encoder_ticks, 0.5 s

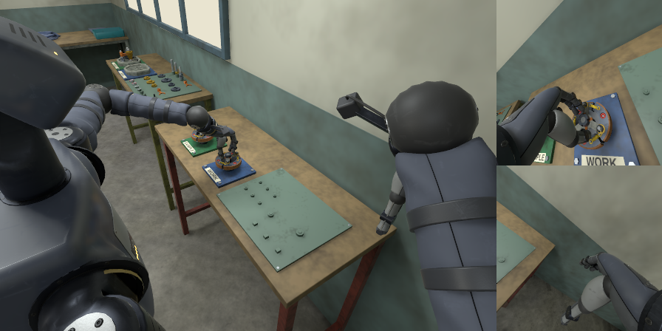R joints 100 60 -63 111 -101 98 -133, 506 -275 356, 0 0 -100, 100 0 0, 96, tips 15 -12 123, 21 106 124, 4 106 125, -13 107 122, -28 104 102. L joints 86 73 -98 110 46 -60 70, 553 387 85, 6 1 -100, -95 -32 -6, 38, tips 15 -17 125, 24 -69 125, 6 -70 125, -10 -40 66, -21 -39 59. Torso joints 703. Base. Camera 131 -389 672, 45 67 -60, 83 -56 0
3187,2729,1334,3310,899,3162,534,96,15,-12,123,21,106,124,4,106,125,-13,107,122,-28,104,102,3023,2880,934,3300,2576,1368,2846,38,15,-17,125,24,-69,125,6,-70,125,-10,-40,66,-21,-39,59,703,0,0,2048

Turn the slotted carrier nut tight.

3186,2730,1334,3309,899,3162,533,96,15,-12,123,21,106,124,4,106,125,-13,107,122,-28,104,102,3021,2863,940,3298,2572,1320,2895,30,15,-24,124,24,-70,125,6,-70,125,-10,-40,66,-21,-39,59,703,0,0,2048
